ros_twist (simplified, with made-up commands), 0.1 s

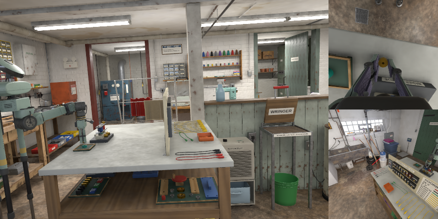R 632 -40 885, 0 0 -100, -8 100 0, 23. Base. Camera 1144 -1887 1316, 5 99 -13, 100 -6 -6

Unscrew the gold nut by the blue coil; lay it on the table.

twist: {linear: {x: 0.000, y: 0.000, z: 0.000}, angular: {x: 0.00, y: 0.00, z: 0.00}}
gripper: {position: 0.036}
cmd_vel: {linear: {x: 0.000, y: 0.000}, angular: {z: 0.00}}
